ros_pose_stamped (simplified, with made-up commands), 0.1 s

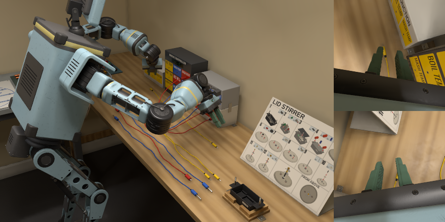R 544 -513 125, 24 -56 -80, -93 -38 -2, 26. L 589 159 125, 30 53 -79, 87 -49 0, 26. Base. Camera -461 -1640 970, 48 74 -47, 84 -54 0
right_pose: {position: {x: 0.5442, y: -0.5132, z: 0.1254}, orientation: {x: 0.784, y: -0.531, z: 0.270, w: 0.172}}
right_gripper: {position: 0.0264}
left_pose: {position: {x: 0.5888, y: 0.1588, z: 0.1251}, orientation: {x: -0.818, y: -0.478, z: -0.278, w: 0.160}}
left_gripper: {position: 0.0256}
base: {forward: 0.0000, left: 0.0000, turn_left: 0.000}

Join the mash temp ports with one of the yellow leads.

right_pose: {position: {x: 0.5436, y: -0.5128, z: 0.1261}, orientation: {x: 0.784, y: -0.531, z: 0.271, w: 0.172}}
left_pose: {position: {x: 0.5881, y: 0.1589, z: 0.1256}, orientation: {x: -0.818, y: -0.477, z: -0.278, w: 0.159}}
base: {forward: -0.0112, left: 0.0229, turn_left: -0.016}
